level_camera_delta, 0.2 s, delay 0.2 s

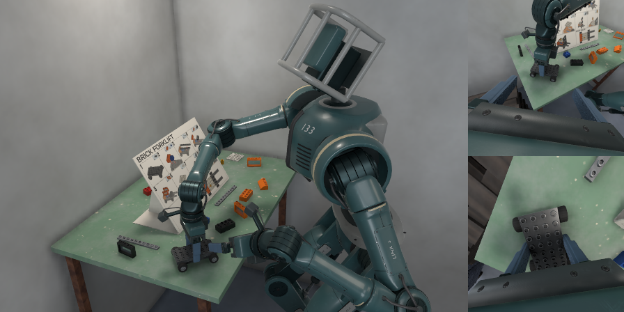R -146 771 960, -5 100 -2, -38 0 92, 63. L -19 631 814, -55 49 68, 83 20 52, 110. Base. Camera 802, -1 43 90, 100 3 0

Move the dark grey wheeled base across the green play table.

R500500500500500499513 L500500500 B500500500
